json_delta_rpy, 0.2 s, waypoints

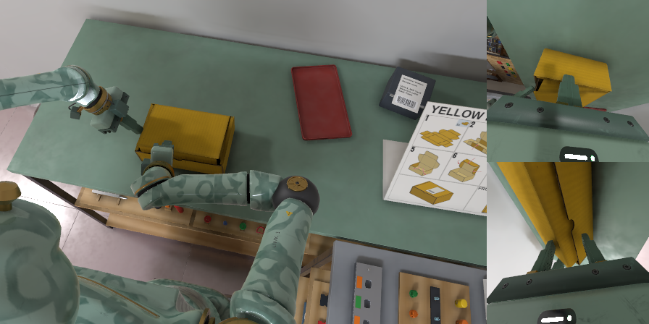R 470 38 94, 68 22 -70, -72 0 -69, 52. L 534 143 85, 1 -49 -87, 100 3 0, 0. Base. Camera 141 -232 903, 40 8 -92, 20 -98 0

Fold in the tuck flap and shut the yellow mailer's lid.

{"right": {"position": {"x": -0.7, "y": -0.7, "z": -18.4}, "rotation": {"roll": 0.0, "pitch": 0.3, "yaw": -0.1}}, "left": {"position": {"x": -0.9, "y": 0.1, "z": -8.2}, "rotation": {"roll": 0.8, "pitch": 0.4, "yaw": -0.1}}, "base": {"forward": 0.0, "left": 0.1, "turn_left": 0.0}}
